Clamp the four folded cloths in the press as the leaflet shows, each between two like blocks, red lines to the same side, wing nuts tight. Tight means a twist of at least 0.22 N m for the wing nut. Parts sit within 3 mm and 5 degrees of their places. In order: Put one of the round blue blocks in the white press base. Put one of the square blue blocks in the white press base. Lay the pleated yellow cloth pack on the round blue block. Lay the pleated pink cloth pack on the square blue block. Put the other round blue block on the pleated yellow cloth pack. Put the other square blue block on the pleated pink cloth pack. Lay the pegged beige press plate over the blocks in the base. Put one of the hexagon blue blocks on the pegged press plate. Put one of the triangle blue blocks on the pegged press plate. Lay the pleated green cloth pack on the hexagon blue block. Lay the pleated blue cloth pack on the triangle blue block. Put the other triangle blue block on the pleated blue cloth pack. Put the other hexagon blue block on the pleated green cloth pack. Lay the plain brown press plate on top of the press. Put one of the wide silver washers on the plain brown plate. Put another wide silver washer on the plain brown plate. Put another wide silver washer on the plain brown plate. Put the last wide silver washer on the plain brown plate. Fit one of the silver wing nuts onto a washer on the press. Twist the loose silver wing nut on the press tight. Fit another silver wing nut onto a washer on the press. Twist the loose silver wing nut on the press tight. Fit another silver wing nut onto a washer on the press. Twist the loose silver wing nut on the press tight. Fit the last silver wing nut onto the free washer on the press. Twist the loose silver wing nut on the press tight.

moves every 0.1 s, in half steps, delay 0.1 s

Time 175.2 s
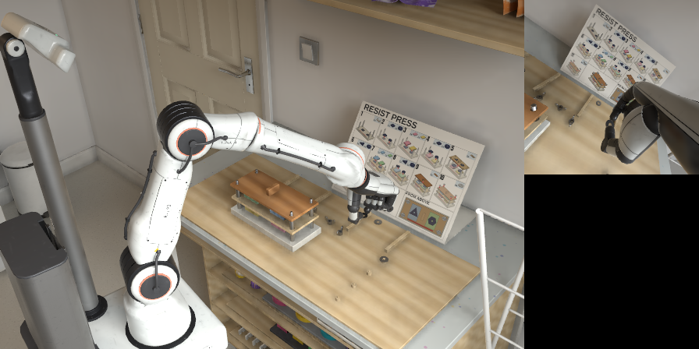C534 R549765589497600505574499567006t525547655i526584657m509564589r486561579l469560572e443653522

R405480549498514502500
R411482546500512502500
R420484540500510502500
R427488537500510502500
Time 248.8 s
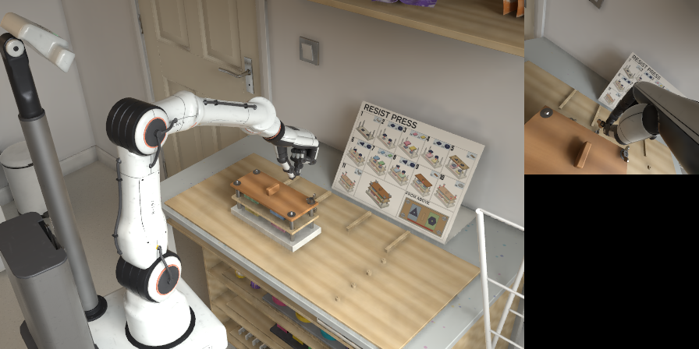C534 R504752628504600502567496574000t521558677i523577678m509564589r486561579l469559572e427651521

R459500533505458503500
R459498533505458503500
R459498535505458503500
R458500536505456503500
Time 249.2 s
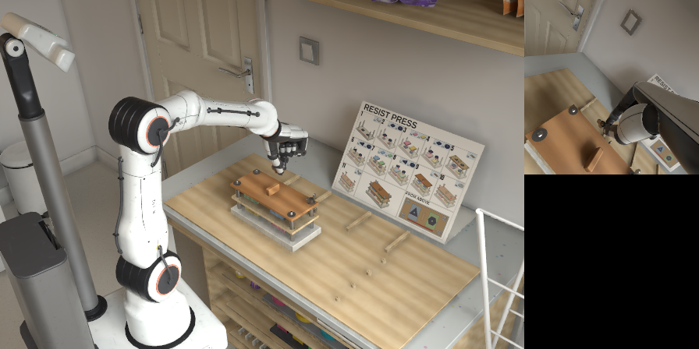C534 R496752636503600505540495591000t521558677i523577678m509564589r486561579l469559572e428651523

R454502538505454503500
R456500538505456503500
R461502533503460504500
R470504526503468504500
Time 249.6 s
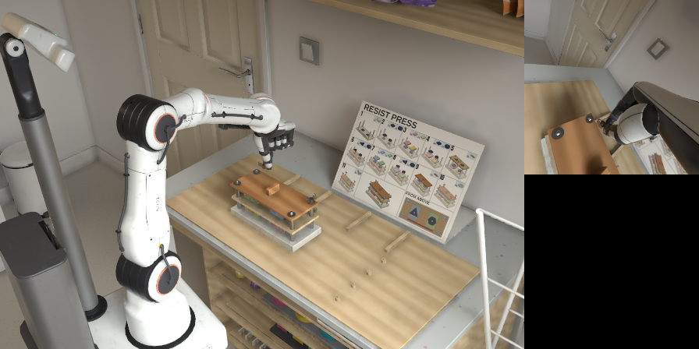C534 R488753643502600506512494599000t521558677i523577678m509564589r486561579l469559572e432652529

R480508516503478506500
R487510508503488504500
hold
hold
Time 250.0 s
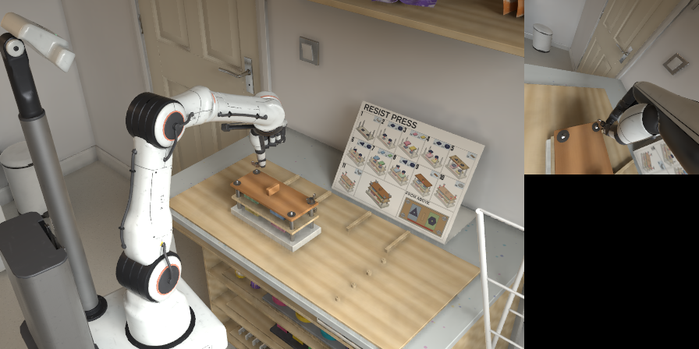C534 R484755647500600507497493600000t521558677i523577678m509564589r486561579l469559572e434653532

hold
R500498498500500502500
hold
hold
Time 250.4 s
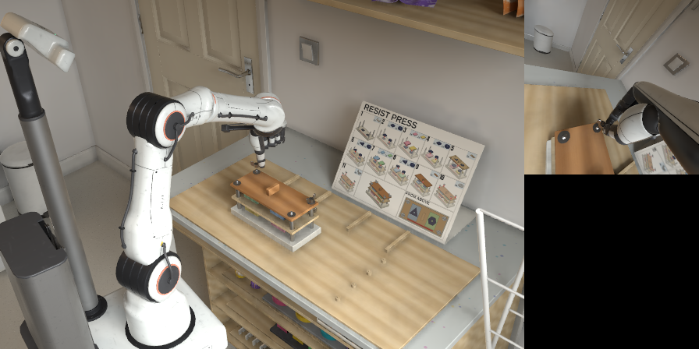C534 R484755647499600507497493600000t521558677i523577678m509564589r486561579l469559572e434653532

R499498496
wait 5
R499498496
hold
hold
hold
R499502494
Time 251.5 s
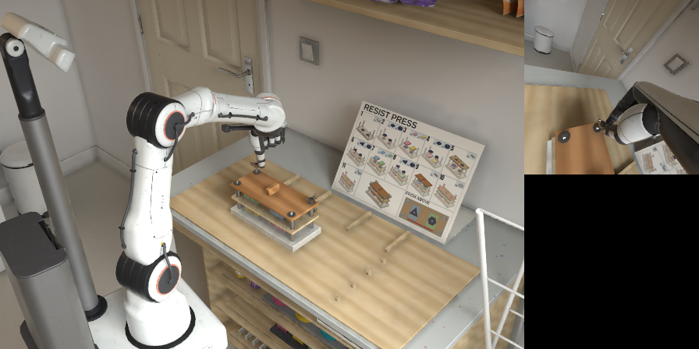C534 R484755647499600507497493600000t521558677i523577678m509564589r486561579l469559572e434653532

R496506490502500498500
R496506490504500497500
R497504494
R500504498
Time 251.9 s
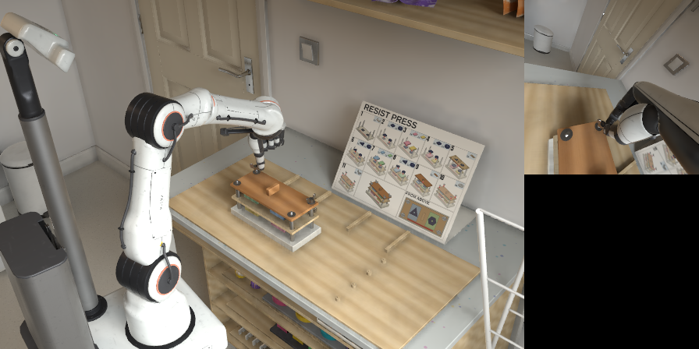C534 R483757646500600509497491600000t521558677i523577678m509564589r486561579l469559572e434653531

R502502500
R502502502
R500502500
R500504498
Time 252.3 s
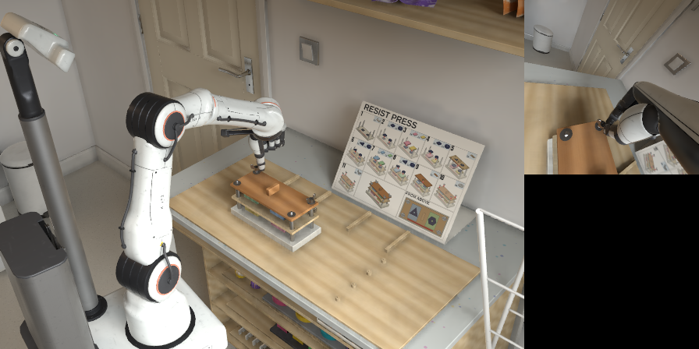C534 R483757647500600509497491600000t521558677i523577678m509564589r486561579l469559572e434653532

R500504498
R500504498
hold
hold
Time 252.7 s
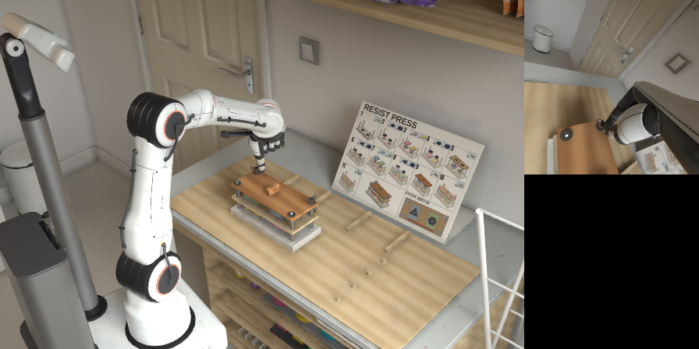C534 R483758647500600509497491600000t521556677i523578679m509564589r486561579l469559572e434653532

hold
Rt500506498i501493498
Rt500499500i500499500
Ri500501500
Rt500499500i500501500
Rt500498500i500502500
Rt500497500i499503500
Rt500490500i498509499m500498506r500500504l501498504
Rt500486500i498514500m500499505r500498505
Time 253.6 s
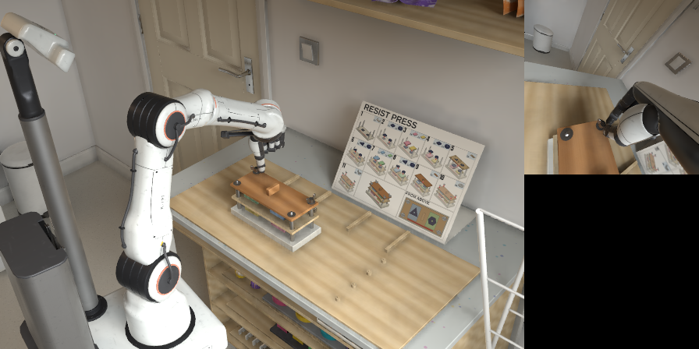C534 R483759647500600509497491600000t521552677i522582678m509564590r486561580l469559573e435653532

Rt500483500i499517500m500498510r500497510l501497508
Rt500486500i499513500m500500506l500499505
R499498496m499501506r500500505l500499503
Ri500502500m500500503r500500503l501500502
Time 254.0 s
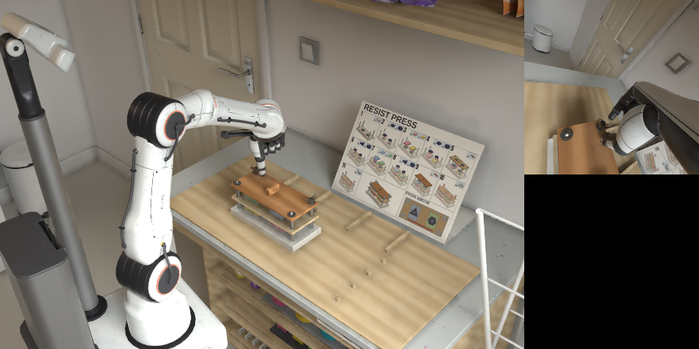C534 R483759646500600509497491600026t521534677i521600678m509563600r486558590l469556580e435653532

Rm500500503r500500503l501500502
Rm500500503l501500502
Rm500500503r500499502l500500503
hold
Rm500499502
hold
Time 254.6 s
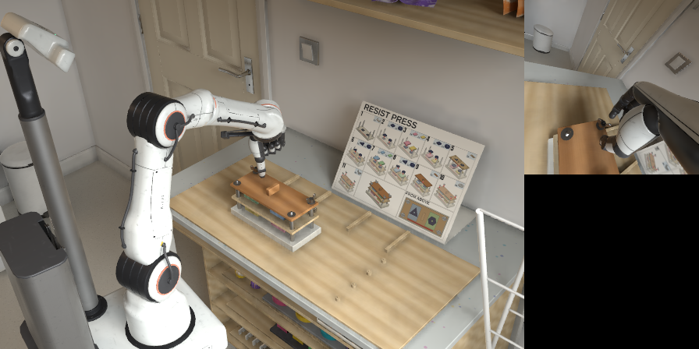C534 R483759646500600509497491600027t521533677i522600678m509561605r486557594l469556584e434653532

hold
R470496511498504500500
R444496526496506501500
R446498542496508499500
R474498549498508498500
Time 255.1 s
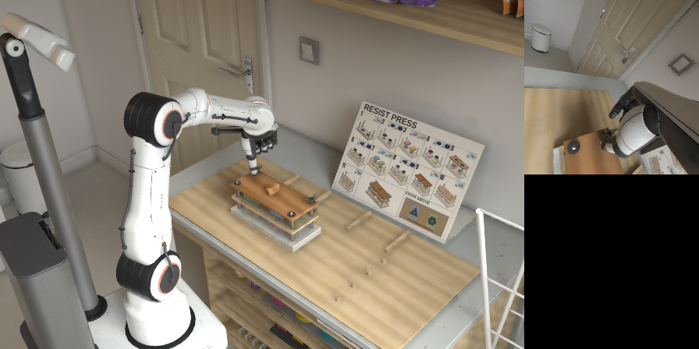C534 R475758652501600506501494600028t521532677i522600678m509561605r486557594l469556584e432653533

R507498552498508500500
R536498542498508500500
R552498519498508500500t501504499
R557498490498508500500t498505499
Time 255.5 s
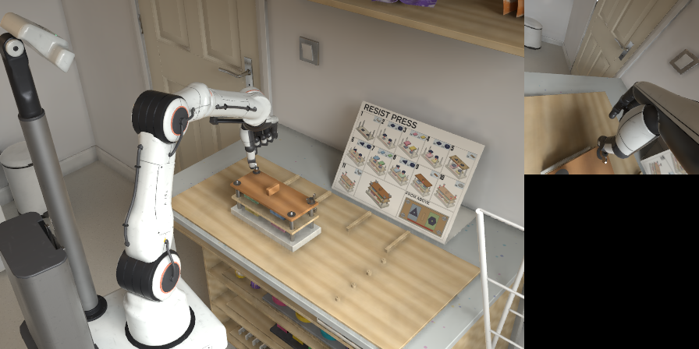C534 R480759660500600503508497600028t525531677i522600678m509561605r486557594l469556584e436656541

R544498460500508498500t496504499
R520500442498508498500t495500500
R488500441498508500500t496497500
R460500458496508501500t498495501
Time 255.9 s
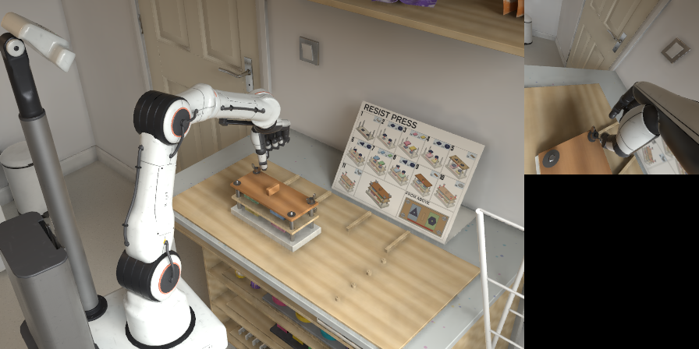C534 R485759651500600502515498599022t520538676i522600678m509561605r486557594l469556584e435654536

R446500491496506499500t500495501
R449500519498506498500t502495501
R468500540500508500500t503496500
R495498552500508502500t504499500
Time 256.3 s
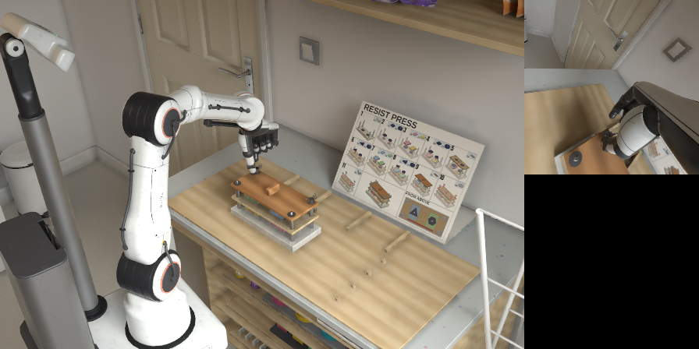C534 R476759654501600500520500598031t518529677i522600678m509561605r486557594l469556584e432654535

R526498546500508500500t504502500
R550498528500508500500t503505500
R558496494502508500500t501507499
R551496465502508500500t497507499
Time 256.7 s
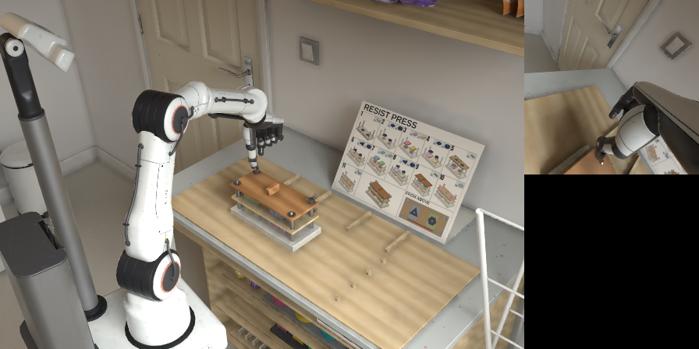C534 R484759660500600499526501596029t526531677i522600678m509561605r486557594l469556584e436656542

R525498443502508498500t495504499
R495500438502508498500t494499500
R466500455500508500500
R448500479500508500500t498495501
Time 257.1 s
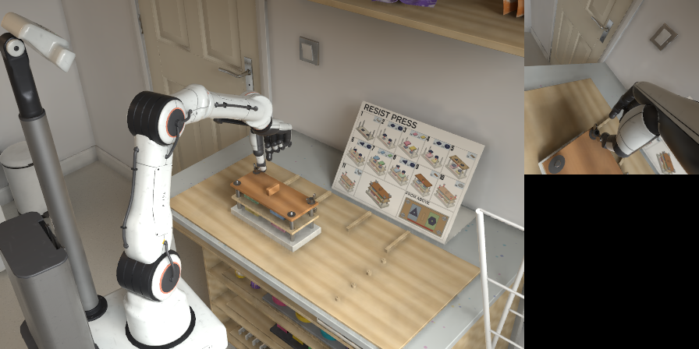C534 R483759649500600501534499594023t519537676i522600678m509561605r486557594l469556584e432653533

R447500511498506500500t500495501
R459500535498506500500t502495501
R490500550498508500500t504497501
R519498551500508500500
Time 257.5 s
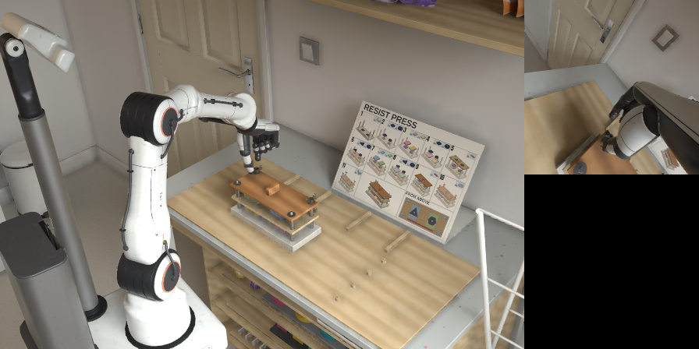C534 R478759657500600499539501592032t520528677i522600678m509561605r486557594l469556584e431654536

R544496531502508500500t504503500
R557496502502508500500t502506499
R552496471502508498500t499507499
R535498447502508498500t496506499
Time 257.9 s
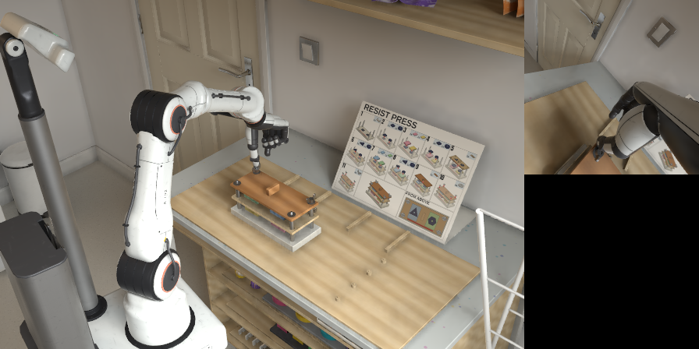C534 R488759658500600500544500590026t526534677i522600678m509561605r486557594l469556584e434656540

R502500439502508500500t494501500
R472500446500508500500t495498500
R451500474500508498500t497496500
R444500504500506498500t499495501
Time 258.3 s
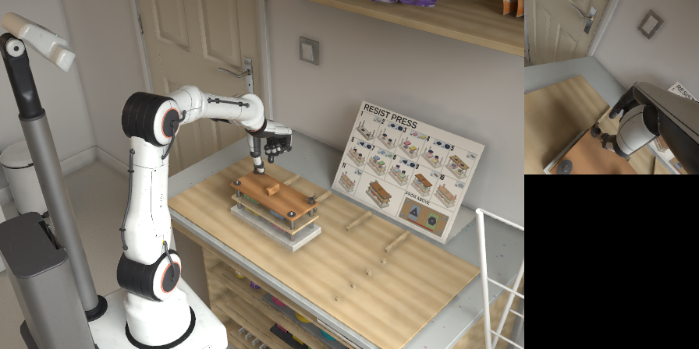C534 R483759649501600501551499586024t518536676i522600678m509561605r486557594l469556584e430653532

R457500532498506500500t501495501
R480500548498508500500t503496501
R513500551498510500500t505499500
R539498538500508500500
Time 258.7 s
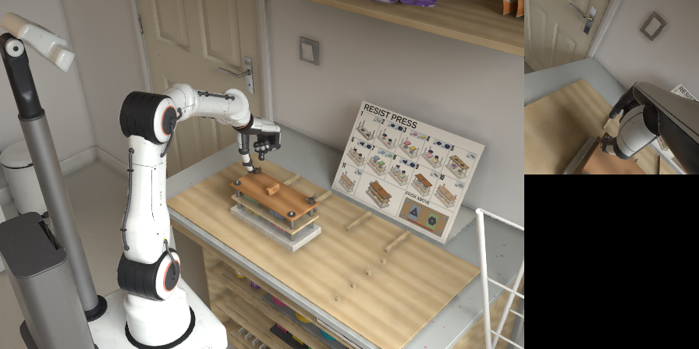C534 R480759657501600499555500583032t519528677i522600678m509561605r486557594l469556584e430654538

R554496509502508500500t504504499
R555496478502508500500t501506499
R536498453502508500500t498506499
R510500439502508500500t495504500
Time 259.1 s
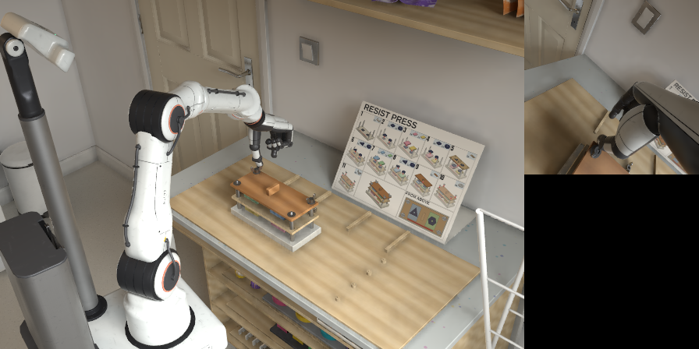C534 R490759655500600500560500580025t526535676i522600678m509561605r486557594l469556584e433655539

R476500443500508498500t494500500
R455500463500506498500t495497501
R449500499500506500500t498495501
R457498524498508500500t500495501
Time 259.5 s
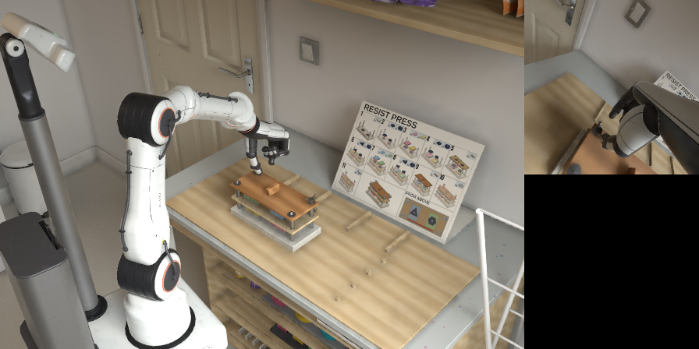C534 R483759648500600501565499576024t518536676i522600678m509561605r486557594l469556584e429653532

R475500523t502495501
hold
Rt505499500
R498498498t505500500
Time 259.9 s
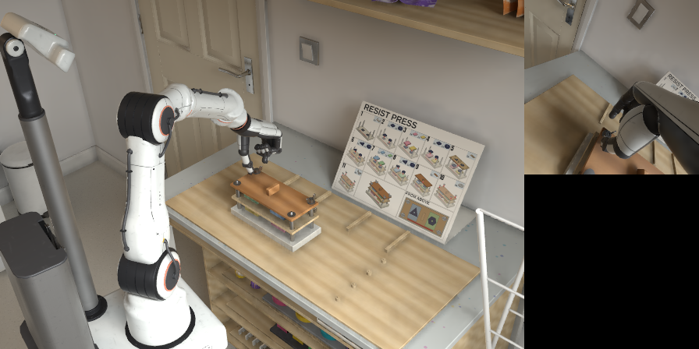C534 R481759651500600500566500575030t518530677i522600678m509561605r486557594l469556584e428653534

R497498496t504502500i500497500
R498500488i500491500
R499502480i500488500
R498504476i500487500
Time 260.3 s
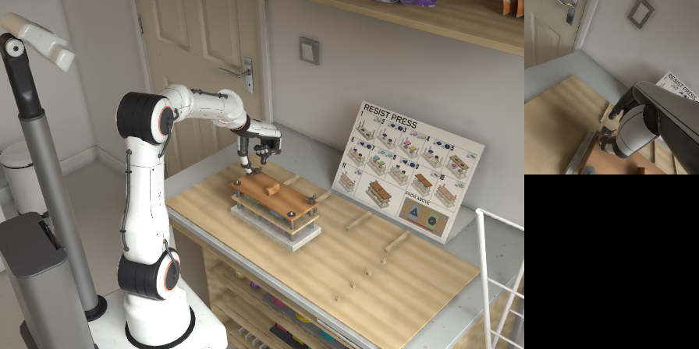C534 R480760649500600500566500575024t522532677i522592678m509561605r486557594l469556584e428653533

R496502478t500509499i500495499m500500499r500500499l501500499
R498502486500510500500t499503500i500498500m500501500r500501500l501499500
R501500494500522500500t499506500i500499500
R500500498500536500500t499510500r500500501l500500501
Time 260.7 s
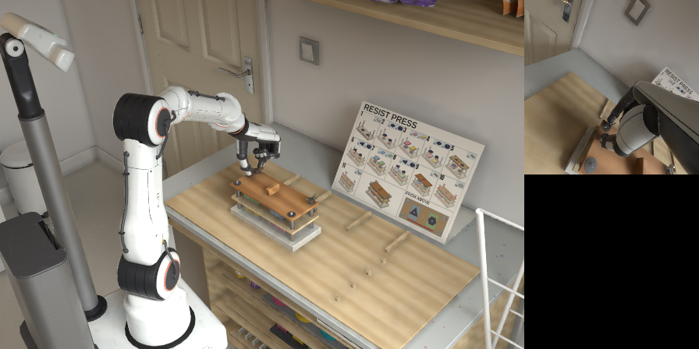C534 R480760646500600500574500567015t521538677i522586678m509562605r486557594l470555584e427652531

R500500498500548500500t501505499i501495499r499500500
R500500500500552498500t502513497i502485496m500500496r500500496l500501497
R502500498498552498500t503518494i504477492m500499495l501500496
R499500496498552498500t502520494i504477491m500500495r500500496l501501496
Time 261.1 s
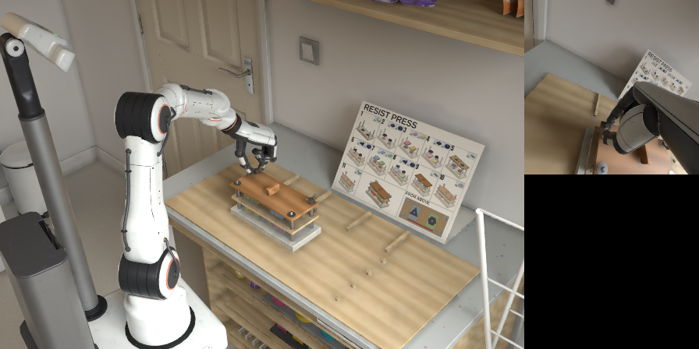C534 R480760646500600501594500534001t521549675i523581677m509562601r486557590l470556581e427654537

R497500496498552500500t503518494i504477491m500500495r500500496l501501496
R498498498498552500500t502516495m500500496r500500496
R498498498498552500500i503479492m500500496r500501496l500501497
R498500498498550498500t503514496i503481493m500500496r500501496l500501497
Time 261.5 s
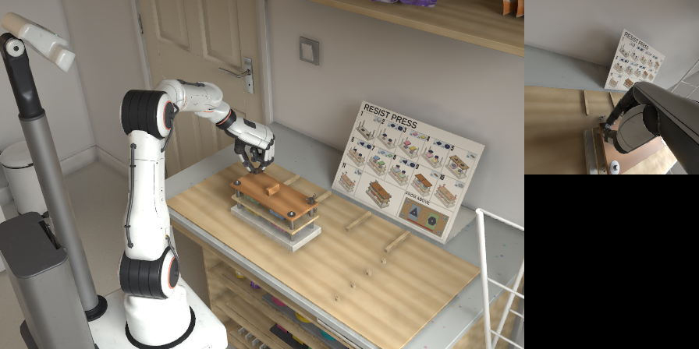C534 R480760646500600501600500500001t520549675i523580677m509562597r486557586l470557578e427657547

R498500498498552500500t504512497i503483494m500500496r500501496l500501497
R498500498500552500500t504510497i502486495m500500496r499501496l500501497
R498500498498552500500t505508498i502488496m500500496r499501497l500501497
R496500499498552500500i501488497m500501497r499501497
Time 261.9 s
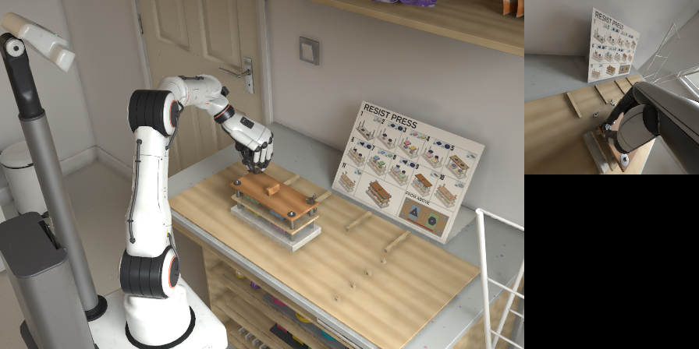C534 R480760646501600501593500463002t518548675i523580677m510563591r486559581l469559574e428663557

R496500499498554500500t506507499i502490497m500501497r500502498
R498500498498554502500t507506499i501490497
R498500498500552502500t505504500i500492498r500502499
R498500498500554502500t505502500i500494498m500500501r500501500
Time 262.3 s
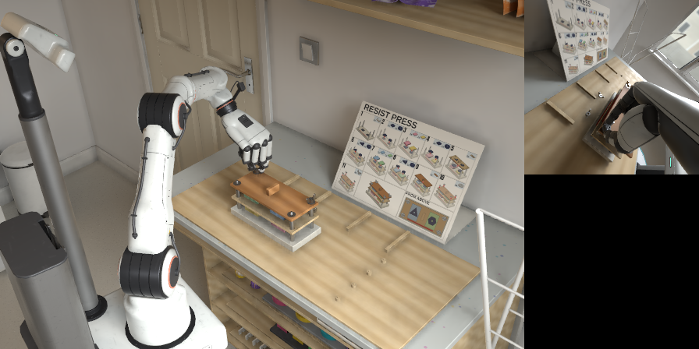C534 R480760646501600501571500430004t516547675i523580678m510564589r486560580l469559573e431670567

R496500499498554502500i500495499m500500503r500500502l501499502
R496502499498552502500t506501500m499499505r500499504l501499503
R496502499500552502500i500496499m499499506r500498505l501498504
R496502499500554502500t508500501m500499506r500499505l501499504
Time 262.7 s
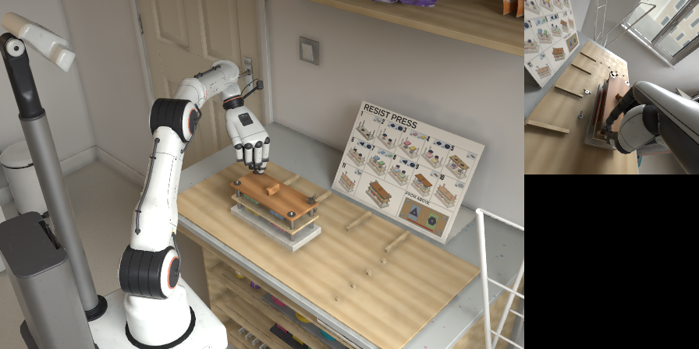C534 R480760646501600500535500406004t511546675i524580679m509562595r486559584l470557576e436679576

R494502499500552502500i499503499m500499505r500499504l501499504
R494502499500532502500m500500504r500499504l500499503
R496502499500514502500t510500501m500500504r500499503l500499503
Rt510500501i498500500
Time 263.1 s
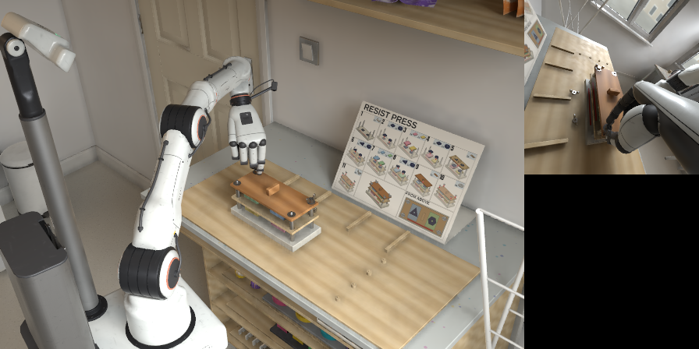C534 R480760647502600500518500402004t511548675i524582678m509562600r486558589l470556580e439684579

R495500497t510504500i499496499m500500499r499500500l501500500
R495500497500500502500t511505499i500494498m500500497r499501498l501501498
R497500496500484502500t510504500i499497499m500500499r500500499l500500499
R500498498500468500500t510500501i498502500m500500503r500500503l500500502
